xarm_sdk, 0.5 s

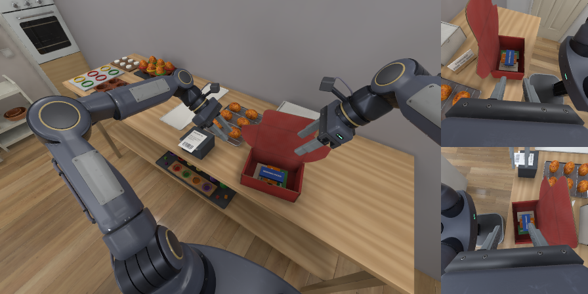R 446 -46 1160, -1 49 -87, 100 0 -1, 60. L 480 187 1078, -1 -72 -70, -100 0 1, 36. Base. Camera 46 31 1527, 61 25 -75, 38 -93 0
right.set_servo_cartesian([446.5, -45.7, 1160.4, -179.4, -29.5, 89.7])
right.set_gripper_position(460)
left.set_servo_cartesian([479.5, 186.7, 1077.7, 179.1, -45.7, -89.2])
left.set_gripper_position(276)
base.move(0.0, 0.0, 0.0)

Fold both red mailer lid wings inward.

right.set_servo_cartesian([523.2, 32.8, 1174.4, -179.6, -29.7, 89.7])
left.set_servo_cartesian([566.5, 135.8, 1083.0, 179.3, -45.9, -89.3])
base.move(0.0, -0.1, 0.0)
